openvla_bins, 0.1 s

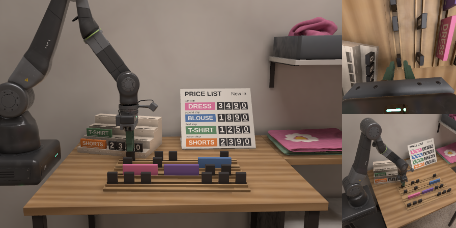R -143 114 1203, 1 98 21, -3 21 -98, 24. Base. Camera 1225, -1 -98 -20

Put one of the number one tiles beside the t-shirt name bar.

128 135 129 128 128 128 55 128 128 128
